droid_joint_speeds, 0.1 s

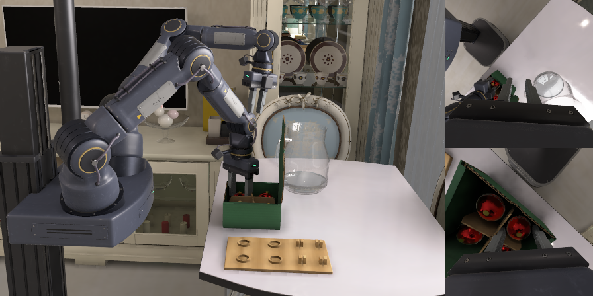R joints -37 64 2 83 -24 48 13, 433 118 804, 0 0 -100, -69 72 0, 58. L joints 45 36 62 78 -45 96 -33, 473 325 1021, -14 -8 -99, 75 64 -15, 28. Torso joints 486. Base. Camera 451 -1414 1413, -5 96 -29, 100 5 1

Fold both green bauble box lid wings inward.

[-0.03, -0.26, 0.05, 0.00, 0.06, 0.26, -0.05, 0.47, -0.15, 0.07, 0.04, 0.01, -0.13, -0.06, -0.27, 0.75, 0.000, 0.000, 0.000, 0.00]
